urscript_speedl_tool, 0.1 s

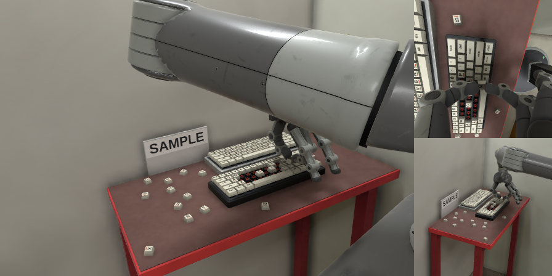R 194 382 743, 4 100 -5, 48 -6 -88, 9, tips 0 -20 158, 30 110 168, 0 13 160, -30 110 168. Camera 443, -3 38 92, 100 8 0

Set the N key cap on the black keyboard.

speedl(in_tool([-0.148, -0.043, 0.025, -0.01, -0.07, 0.12]), a=5)
rq_move(255)
set_thumb([0.000, 0.000, 0.000])
set_index([0.000, 0.000, 0.000])
set_middle([0.000, 0.000, 0.000])
set_ring([0.000, 0.000, 0.000])
